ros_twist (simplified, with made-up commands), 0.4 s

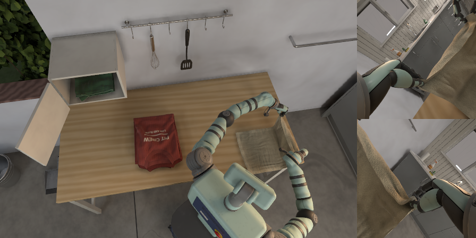R 608 -59 957, 27 -6 -96, 94 -20 27, 0, tips 13 35 103, 19 45 105, 7 44 104. L 715 181 982, 20 -19 -96, -68 68 -28, 0, tips 16 -38 105, 19 -45 106, 4 -38 104. Base. Camera -251 11 2335, 29 36 -89, 78 -63 0

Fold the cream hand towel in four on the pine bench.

right_twist: {linear: {x: -0.142, y: 0.076, z: 0.059}, angular: {x: -0.03, y: -0.13, z: 0.00}}
right_gripper: {position: 0.000}
right_thumb: {thumb_x: 0.000, thumb_y: 0.000, thumb_z: 0.000}
right_index: {index_x: 0.000, index_y: 0.000, index_z: 0.000}
right_middle: {middle_x: 0.000, middle_y: 0.000, middle_z: 0.000}
left_twist: {linear: {x: -0.119, y: 0.065, z: 0.053}, angular: {x: -0.10, y: -0.08, z: 0.00}}
left_gripper: {position: 0.000}
left_thumb: {thumb_x: -0.001, thumb_y: 0.004, thumb_z: 0.003}
left_index: {index_x: 0.002, index_y: -0.003, index_z: 0.000}
left_middle: {middle_x: 0.001, middle_y: -0.001, middle_z: 0.000}
cmd_vel: {linear: {x: 0.000, y: 0.000}, angular: {z: 0.000}}
